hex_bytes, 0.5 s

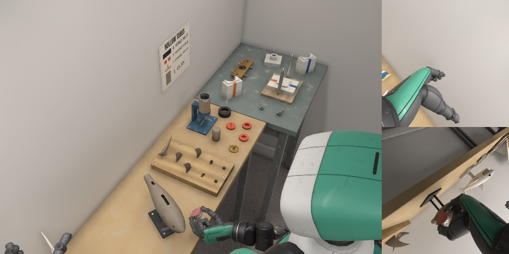R 17 965 605, -56 6 83, -77 34 -54, 19, tips 15 23 124, 17 70 125, 6 45 63, -10 43 56, -22 42 51. L -295 626 329, -7 -10 99, 96 -27 4, 96, tips 15 12 123, 21 -106 124, 4 -106 125, -13 -107 122, -28 -104 102. Base. Camera 1056, 0 69 72, 100 1 0

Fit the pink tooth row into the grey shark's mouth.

776A0A4F68AC3FE9EBF51800800800800800800800800800800800800800800800800800800800800800000800800800800800800800800800800800800800800800800800800
